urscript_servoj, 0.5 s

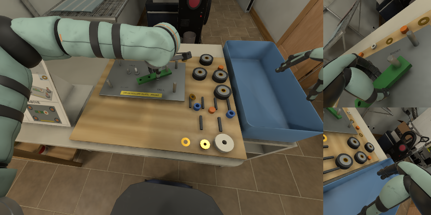R joints 64 107 -30 127 115 -70 50, 479 -291 149, 0 0 -100, 94 34 0, 81, tips 13 -10 103, 18 89 104, 3 90 105. L joints 109 48 -83 105 103 -118 152, 573 89 54, 0 0 -100, -86 -51 0, 23, tips 12 -21 104, 17 -57 105, 3 -57 105. Torso joints 126. Base. Head 7 42. Camera 224 10 393, 51 10 -85, 12 -99 -4
servoj([1.1242, 1.8687, -0.5241, 2.2230, 2.0024, -1.2261, 0.8668]) # right
rq_move(0) # right
set_thumb([0.013, -0.010, 0.103]) # right
set_index([0.018, 0.089, 0.104]) # right
set_middle([0.003, 0.090, 0.105]) # right
servoj([1.9088, 0.8299, -1.4428, 1.8401, 1.7997, -2.0519, 2.6452]) # left
rq_move(182) # left
set_thumb([0.012, -0.021, 0.104]) # left
set_index([0.017, -0.057, 0.105]) # left
set_middle([0.003, -0.057, 0.105]) # left
set_torso([0.126])
set_base([0.000, 0.000, 0.0000])
set_head([0.1272, 0.7303])

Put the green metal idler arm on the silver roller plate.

servoj([1.1239, 1.8693, -0.5242, 2.2229, 2.0025, -1.2252, 0.8661]) # right
servoj([1.8749, 0.8140, -1.4556, 1.8365, 1.7518, -2.0307, 2.6496]) # left
rq_move(230) # left
set_thumb([0.013, -0.036, 0.100]) # left
set_index([0.017, -0.047, 0.102]) # left
set_middle([0.003, -0.051, 0.103]) # left
set_base([0.000, 0.000, -0.0002])
